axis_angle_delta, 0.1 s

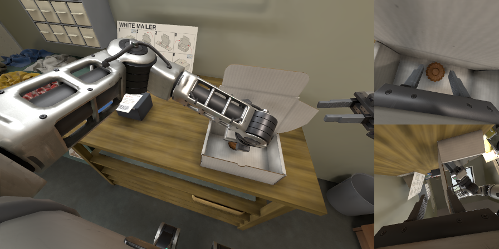R 531 -277 169, -4 97 -26, -100 -4 0, 50. L 456 -62 38, 49 1 -87, 2 -100 0, 61. Base. Head 17 48. Camera 116 23 455, 64 19 -74, 29 -96 0

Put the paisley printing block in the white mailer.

left position: -0.3 0.4 5.2; rotation: -0.07 -0.03 1.00 0.2
base: 0.0 0.0 0.0
